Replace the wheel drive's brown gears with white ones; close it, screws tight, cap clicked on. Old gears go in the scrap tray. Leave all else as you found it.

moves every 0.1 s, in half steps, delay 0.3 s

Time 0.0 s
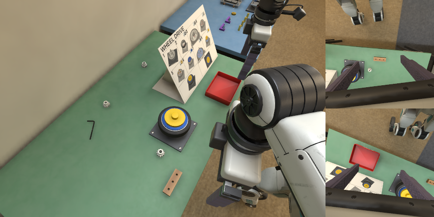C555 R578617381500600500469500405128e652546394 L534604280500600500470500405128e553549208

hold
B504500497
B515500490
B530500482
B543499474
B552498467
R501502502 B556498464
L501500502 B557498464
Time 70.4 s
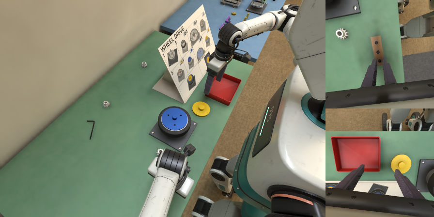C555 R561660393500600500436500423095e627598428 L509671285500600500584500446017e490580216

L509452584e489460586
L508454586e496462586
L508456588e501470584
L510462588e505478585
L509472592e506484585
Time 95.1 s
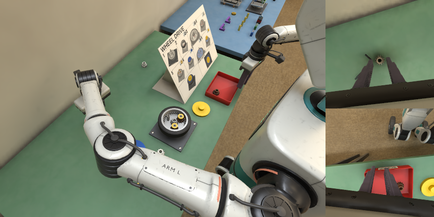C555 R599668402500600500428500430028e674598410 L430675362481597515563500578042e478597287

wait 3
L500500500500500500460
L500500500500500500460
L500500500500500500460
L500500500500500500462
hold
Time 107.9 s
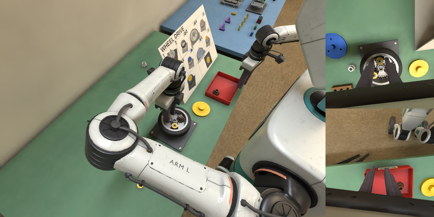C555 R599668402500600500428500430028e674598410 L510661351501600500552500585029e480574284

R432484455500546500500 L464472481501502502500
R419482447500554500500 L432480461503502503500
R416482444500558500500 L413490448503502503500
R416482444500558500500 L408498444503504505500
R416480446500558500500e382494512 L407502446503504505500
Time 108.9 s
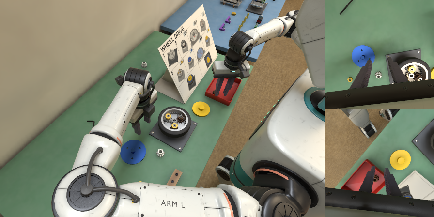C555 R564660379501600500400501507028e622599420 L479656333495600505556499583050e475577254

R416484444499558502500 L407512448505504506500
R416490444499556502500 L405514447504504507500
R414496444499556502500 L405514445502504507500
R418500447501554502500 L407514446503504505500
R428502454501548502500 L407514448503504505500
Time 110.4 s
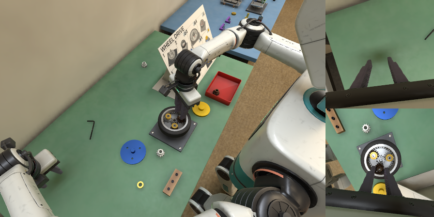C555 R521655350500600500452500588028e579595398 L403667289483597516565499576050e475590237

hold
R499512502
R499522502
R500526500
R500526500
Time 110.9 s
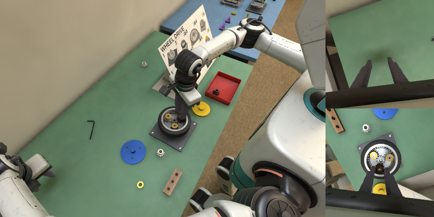C555 R521655350500600500452500588028e579595398 L400667288482597516565500576050e475590237

R500526500
R500524500
R500516500
R500504500
hold
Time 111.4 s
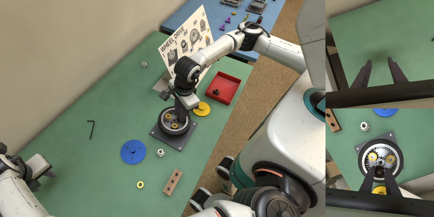C555 R521662351500600500452500588028e579599398 L400667288481597515565500576050e475590237

R500498500500500500472
R500500500
hold
hold
hold
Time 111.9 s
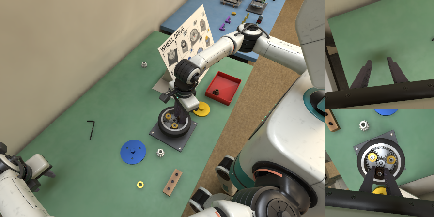C555 R521664351500600500452500588025e579599398 L400667288481597515565500576050e475590237

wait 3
R500480500
R500460500
R500454500
R503458503
R523466521
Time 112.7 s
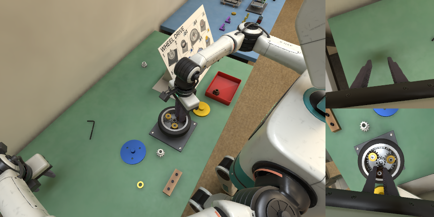C555 R521659351500600500452500588019e579597398 L400667288482597515565500576050e475590237

R546476543
R560488557
R571500564
R573508565
R572512567
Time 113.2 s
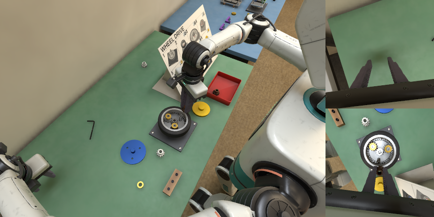C555 R529651359499600500452500588019e588593406 L400667288482597516565500576050e475590237

R572516567
R573520565
R571522564
R571522564
R571520564
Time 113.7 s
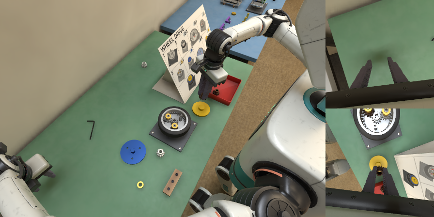C555 R550655377499600500452500588019e613597418 L400667288482597516565500576050e475590237

R570520566
R571522564
R569520562
R557516554
R543512539
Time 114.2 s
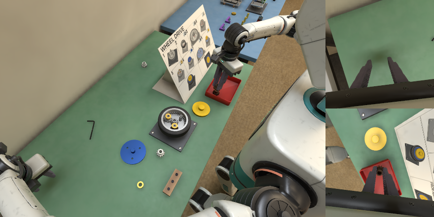C555 R570661395499600500452500588019e641600421 L400667288482597516565500576050e475590237

R523508521
R508502507
hold
hold
R496520499
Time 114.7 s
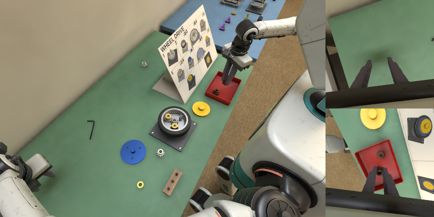C555 R580664404500600500452500588019e653600419 L400667288482597515565500576050e475590237

R496540501
R498544501
R498538501e500504500
R498534499
R500526500
R502516499
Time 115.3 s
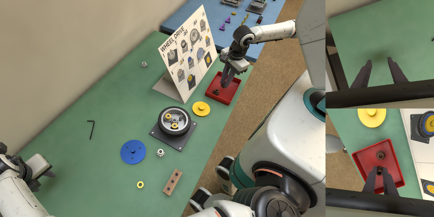C555 R579672404500600500452500588019e653603419 L400667288482597515565500576050e475590237

R500504500
hold
hold
R500500500500500500510
R500500500500500500509
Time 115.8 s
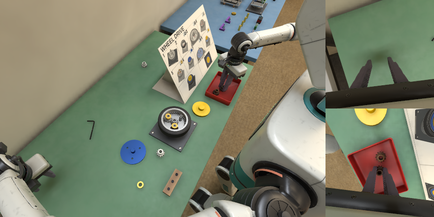C555 R579676404500600500452500588019e653604419 L400667288482597515565500576050e475590237

hold
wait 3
R500490500
R500468500
R500458500
R500464500
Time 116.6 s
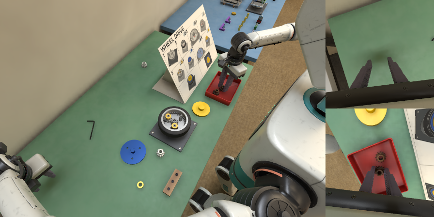C555 R579676404500600500452500588028e653603419 L400667288482597515565500576050e475590237

R500478500
R500492500
hold
hold
B500500498
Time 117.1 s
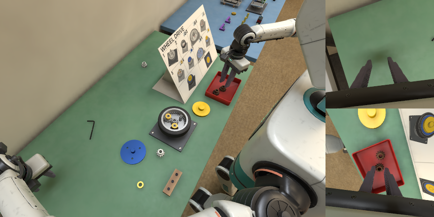C555 R579668404500600500452500588028e653601419 L400667288482597515565500576050e475590237

B500500491
B500500481
B500500470
R502500501 L501500504 B500500461
B500500452
R502500501 B500500444
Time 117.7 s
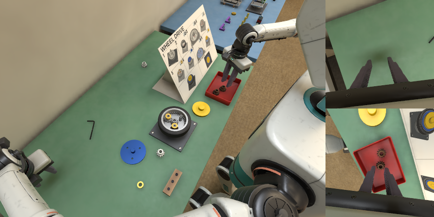C555 R583668405500600500455500590028e660601416 L400667296482597516568500573050e472590244

B500500438
L499500502 B500500432
B500500428
R502500501 B500500425
B500500423
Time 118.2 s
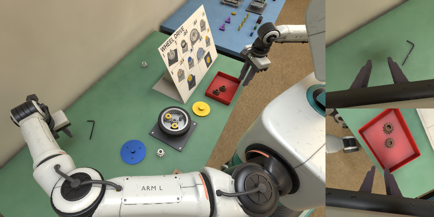C555 R608668406500600500475500597028e686601399 L406667338486597520582500558050e465590274

B500500422
B500500423
B500500426
B500500429
B500500434
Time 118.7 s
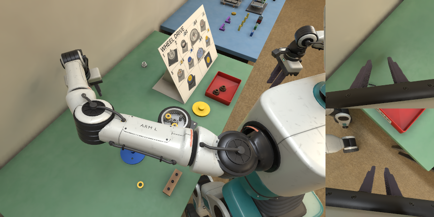C555 R642668399500600500505500600028e714601369 L428667394492597523595500531050e466590316

B500500440
B500500448
R498500499 B500500456
R498500501 L499500498 B500500464
B500500474
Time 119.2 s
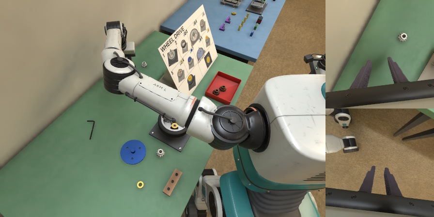C555 R668668385500600500530500595028e730601339 L460667435498597524600500506050e476590348

L498500499 B500500484
R498500501 L496500499
hold
hold
hold
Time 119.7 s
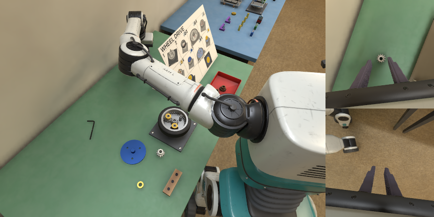C555 R677668378500600500540500592028e733601328 L476667449501597524600500495050e481590358

hold
L502510501500512500492
L502520501500526500500
L503524503500530500500
L503526503500528500500
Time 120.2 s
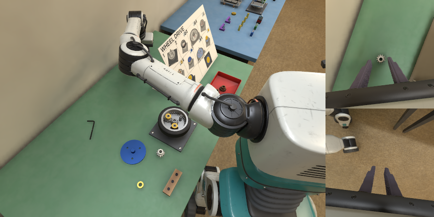C555 R677668378500600500540500592028e733601329 L476668448502597524600500491050e481591358

L502530501500518500500
L500534500
L500522500
hold
L500500500
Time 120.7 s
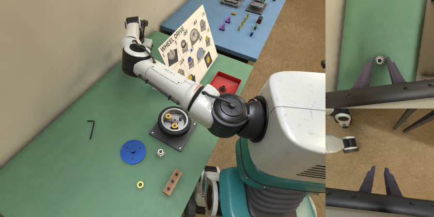C555 R677668378500600500540500592028e733601329 L476676449507597523596500472042e483595360

hold
L500500500500500500460
L500500500500500500460
L500500500500500500460
hold
L500500500500500500460
hold
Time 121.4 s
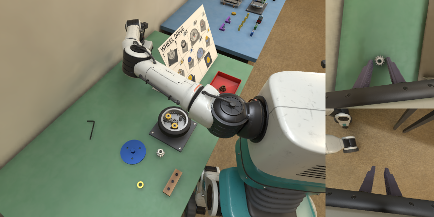C555 R677668378500600500540500592028e733601329 L476677449507597523596500472040e483595361

L500496500
L500484500
L500472500
L500462500
L500456500
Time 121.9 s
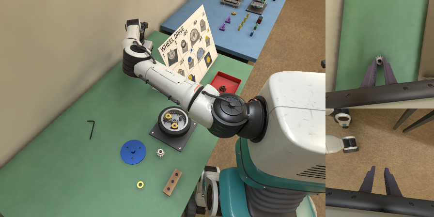C555 R677668378500600500540500592028e733601329 L476675449507597523596500472019e482595360

L500460500
L500466500
L500480500
L500494500
hold
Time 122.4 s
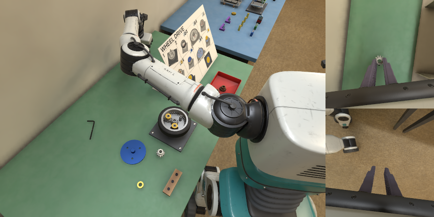C555 R677668378500600500540500592028e733601329 L476665449507597523596500472019e482591359

hold
hold
B500500505
B500500513
B500500522
L498500499 B500500530
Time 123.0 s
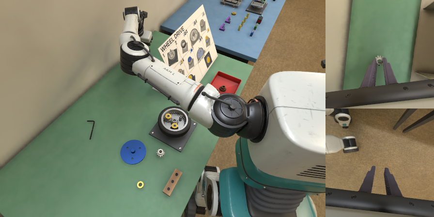C555 R676668379500600500539500592028e733601329 L475664448506597523596500473019e481591359

R498500501 L499500498 B500500538
L499500498 B500500546
B500500554
L498500499 B500500560
B500500565
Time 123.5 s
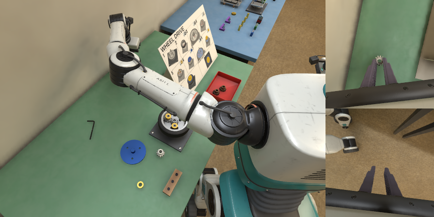C555 R664668388500600500527500596028e727601346 L456664430503597524599500485019e474591342

B500500569
L499500498500498500500 B500500573
B500500577
B500500579
R498500499 B500500579
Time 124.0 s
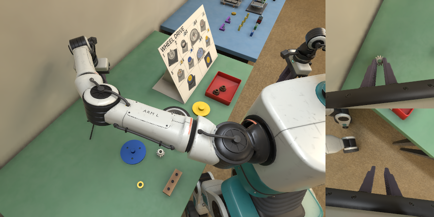C555 R638668401500600500502500600028e709601377 L425664388497597524599500512019e465591308

B500500579
B500500578
B500500576
B500500573
B500500568
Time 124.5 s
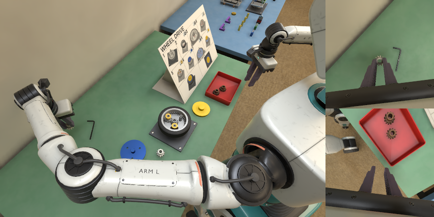C555 R602668407500600500471500596028e677601406 L404664330490597522591500541019e466591265

B500500563
L501500502 B500500558
R502500501 B500500552
B500500544
B500500536
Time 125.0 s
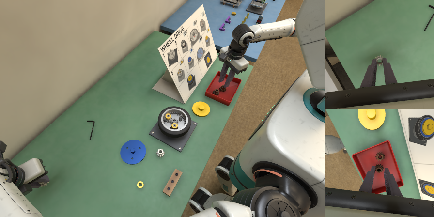C555 R573668403500600500448500585028e646601421 L401664278485597519577500563019e478591231

L499500502 B500500528
B500500519
R501500502 L499500502 B500500510
L499500504500502500500
hold
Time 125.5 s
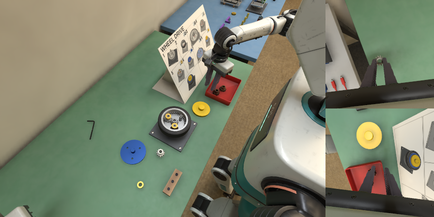C555 R559668398500600500437500578028e629601426 L404664253482597517568500573019e487591216

hold
L501500498
hold
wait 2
L523496521500510500500
L550492544500522500500
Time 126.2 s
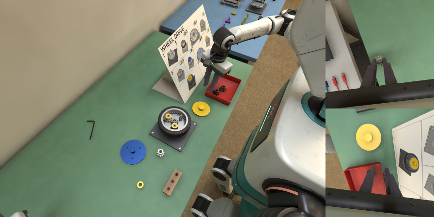C555 R559668399500600500437500577028e628601426 L404664252482597517569500573019e487591216

L568490559500532500500
L580488569501538498500
L583488572501540498500
L585488573501540498500
L587488573501540498500
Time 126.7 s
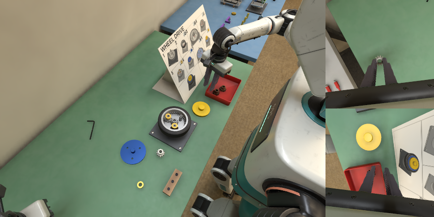C555 R559668399500600500437500577028e628601426 L418662264486597520583501555019e490590210

L586488575501540498500e499488504
L585488575501540498500
L585488575501540498500
L585488573501540498500
L586488571501540498500
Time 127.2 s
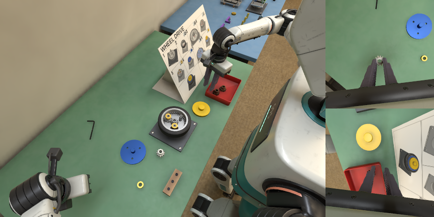C555 R558668399500600500437500577028e628601426 L442658285494597523598501520019e491588209

L585486573501540498500e483488537
L585488573501540498500e484480541
L586488571501538498500
L586488571501538498500
L584488570501540498500
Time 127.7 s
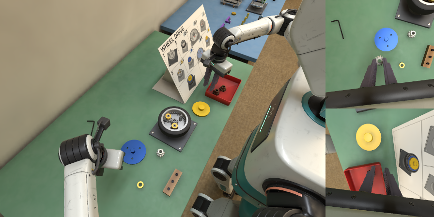C555 R558668399500600500437500577028e628601426 L466655305504597523598500481019e487585218

L584488570502540501500
L584488570502540501500
L586492571501540498500e489486580
L583496572501538498500e494486586
L584498570501538498500e499492589
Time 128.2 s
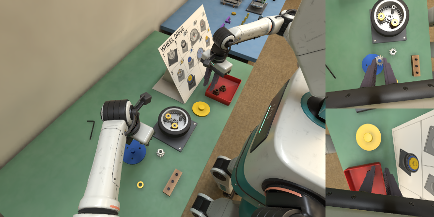C555 R558668399500600500437500577028e628601426 L490652325512597520584500446019e482582236

L584502570502538501500
L582504570502538501500
L572504561501532498500
L557500548502526499500
L532500526502514501500
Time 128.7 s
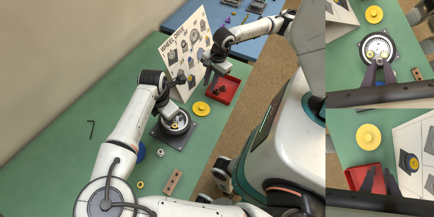C555 R559668399500600500437500577028e628601426 L513652344519597513558500419019e482580263

hold
hold
hold
L500510500501500498500
L501518498
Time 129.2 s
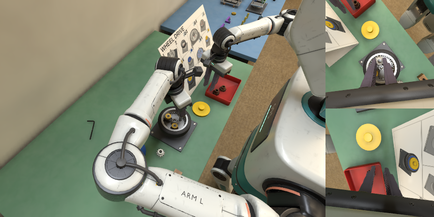C555 R558668399500600500437500577028e628601426 L521652351521597511548500412019e484580272

L499516498
L498512499
L500510500
L500510500
hold
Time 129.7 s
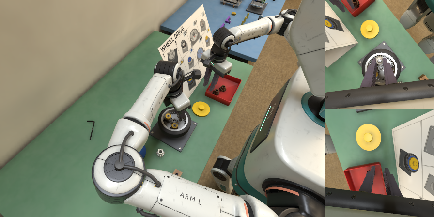C555 R559668399500600500437500577028e628601426 L521655351522597512548500412019e484582271

hold
hold
L500512500
L500524500
L500524500
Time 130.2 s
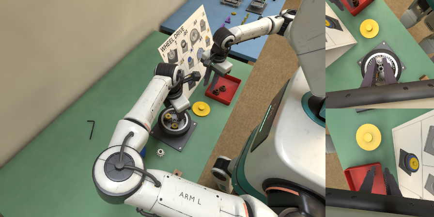C555 R559668399500600500437500577028e628601426 L521656351522597512548500412019e484583271

L500518500
L500516500
L500514500
L500508500
hold
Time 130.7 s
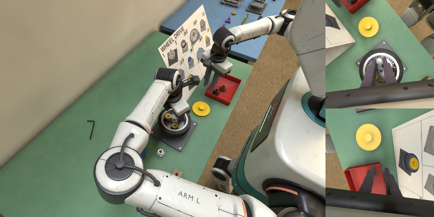C555 R559668399500600500437500577028e628601426 L521662351522597512548500412019e484586272

hold
L500500500500500500510
L500500500500500500507
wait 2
L500496500e502490501
L500474500
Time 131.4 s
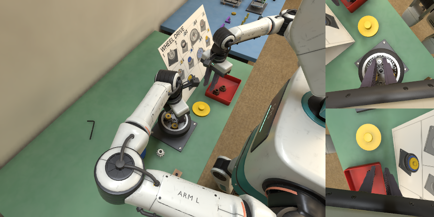C555 R558668399500600500437500577028e628601426 L521663351522597512548500412029e484586272

L499454498499496502500
L491462487493474504503
L486480477488448507500
L484492477485432508500
L485496479485424510500
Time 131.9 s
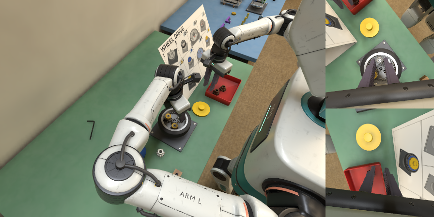C555 R559668399500600500437500577028e628601426 L520656350519597511555499417026e484581271

L487498480483422510500e516458511
L487500480485424510500
L487500482487434509500
L490502483490448507500
L495500490494472505500
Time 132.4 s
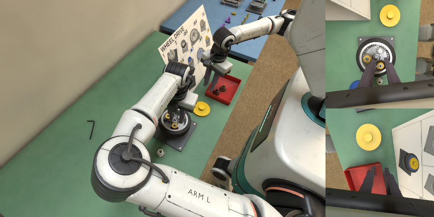C555 R559668399500600500437500577028e628601426 L516655343504600505596498473029e487570272

L499500498498492501500
hold
L500500500
L500502500
L500510500
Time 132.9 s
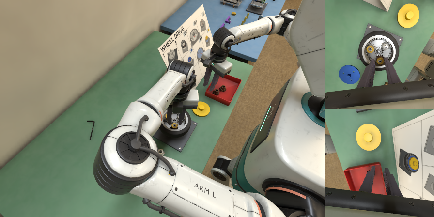C555 R558668399500600500437500577028e628601426 L515655341500600500600500498029e489568273

L500520500
L502526501
L502526501
L500516500
hold
hold
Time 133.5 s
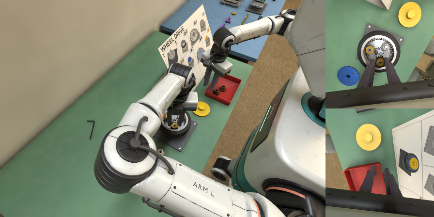C555 R558668399500600500437500577028e628601426 L515660341500600500600500497029e488571274

L500500500500500500471
hold
hold
hold
hold
hold
